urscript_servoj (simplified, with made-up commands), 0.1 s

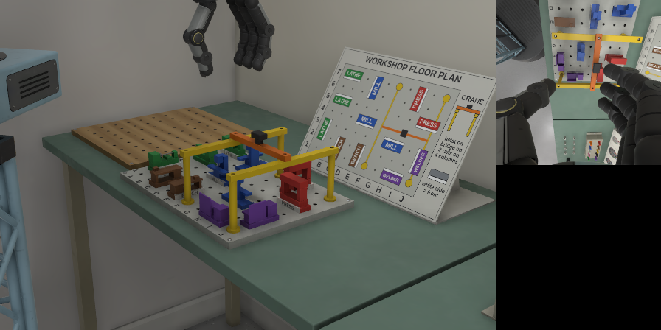R joints 53 12 0 132 2 34 -16, 343 -365 294, 4 -2 -100, 79 -62 4, 68, tips 0 -47 176, 30 46 179, 0 45 178, -30 45 178. Torso joints 609. Camera -813 -743 539, 90 26 -35, 28 -96 0
servoj([0.9268, 0.2022, 0.0065, 2.3020, 0.0263, 0.5987, -0.2751])
rq_move(140)
set_thumb([0.000, -0.047, 0.176])
set_index([0.030, 0.046, 0.179])
set_middle([0.000, 0.045, 0.178])
set_ring([-0.030, 0.045, 0.178])
set_torso([0.609])

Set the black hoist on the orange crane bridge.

halt
